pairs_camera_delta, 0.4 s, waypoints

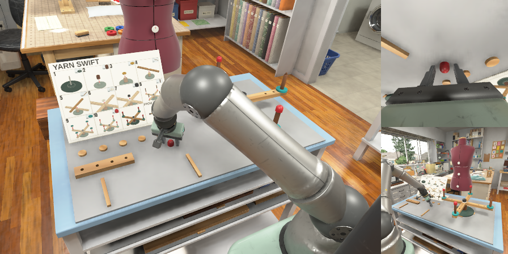R -77 56 1030, 4 50 86, -97 -18 14, 46. Base. Camera 714, 5 -78 -62

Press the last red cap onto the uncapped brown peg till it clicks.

position x=+0 y=+3 z=+3 rotation rx=-0.1 ry=+0.2 rz=-0.3 grip=-45
